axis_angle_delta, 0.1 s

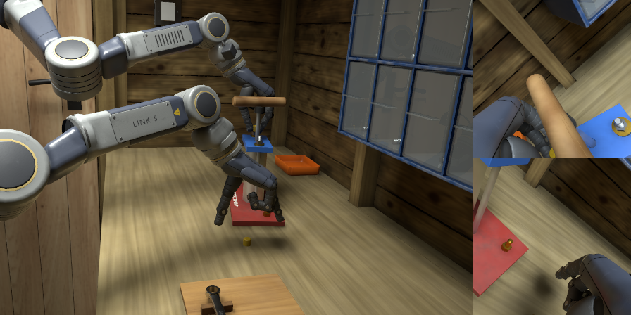R 589 -105 54, 0 0 -100, 100 8 0, 72, tips 15 -12 123, 15 106 124, 6 44 74, -10 40 66, -22 39 59. L 638 129 179, -1 0 -100, -100 -1 1, 2, tips 16 -35 123, 24 -54 125, 4 -50 123, -10 -41 57, -21 -41 53. Base. Camera 429 -817 377, 17 95 -27, 99 -16 5

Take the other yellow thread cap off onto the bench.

right position: 0.0 0.0 0.0; gripper: 7.2; thumb: 0.0 0.0 0.0; index: 0.0 0.0 0.0; middle: 0.0 0.0 0.0; ring: 0.0 0.0 0.0; little: 0.0 0.0 0.0
left position: 0.1 0.0 0.6; rotation: 0.25 -0.95 0.19 0.2; gripper: 0.0; thumb: 0.1 -2.4 -1.0; index: -0.4 1.4 -0.6; middle: 0.1 0.8 -0.5; ring: -0.1 -0.1 -0.1; little: 0.0 -0.1 -0.2
base: 0.0 0.0 0.0
